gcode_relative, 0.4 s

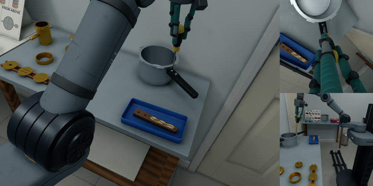R 702 -129 264, 20 -6 -98, 98 -1 20, 32. Base. Camera 66 -242 592, 68 23 -69, 41 -91 10

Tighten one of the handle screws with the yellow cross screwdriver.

G91 G1 X-0.9 Y-0.1 Z-5.8 A-4.3 B1.6 C22.4 S0.0
